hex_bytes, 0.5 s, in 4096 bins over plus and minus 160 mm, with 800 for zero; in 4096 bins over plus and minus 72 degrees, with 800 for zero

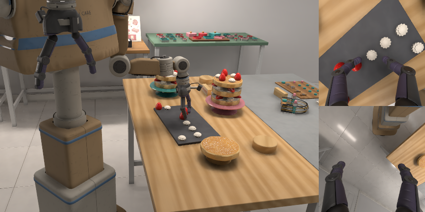R -205 222 677, 0 100 0, 61 0 79, 126, tips 0 -74 146, 0 74 147. L 148 599 1306, 18 98 -6, -34 0 -94, 49, tips 0 33 146, 0 -33 147. Base. Camera 1522, 1 40 92, 100 -3 0

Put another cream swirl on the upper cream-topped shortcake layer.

8008057FF8008008000008008008008008008008057EE8198008008009B4800800800800800800800800800
